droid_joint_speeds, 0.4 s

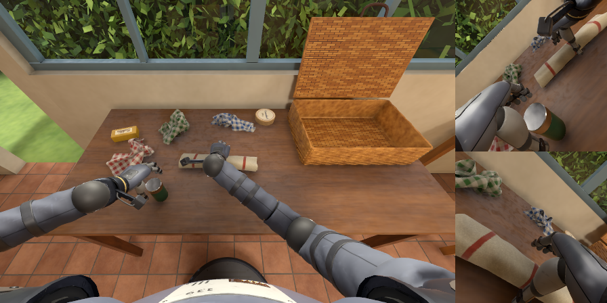R joints 27 -2 -51 85 -21 -74 58, 563 47 49, 21 -2 -98, 98 -6 21, 96, tips 15 -11 123, 21 104 125, 4 105 125, -13 105 121, -28 103 103. L joints 4 76 -38 132 18 -44 57, 413 269 104, 14 -4 -99, -96 25 -14, 85, tips 15 3 125, 21 -97 125, 4 -97 125, -13 -97 122, -28 -98 106. Torso joints 759. Base. Head 0 52. Camera 125 0 663, 62 0 -79, 0 -100 0

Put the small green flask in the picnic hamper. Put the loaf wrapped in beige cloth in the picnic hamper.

[-0.01, 0.00, -0.02, -0.12, -0.03, 0.11, 0.07, 0.00, 0.000, 0.000, 0.000, 0.000, 0.000, 0.000, 0.000, 0.000, 0.000, 0.000, 0.000, 0.000, 0.000, 0.000, 0.000, -0.07, -0.17, -0.06, -0.17, -0.17, 0.07, -0.03, 0.12, 0.000, 0.000, 0.000, 0.000, 0.000, 0.000, 0.000, 0.000, 0.000, 0.000, 0.000, 0.000, 0.000, 0.000, 0.000, 0.003, 0.000, 0.000, 0.000, 0.00, 0.00]
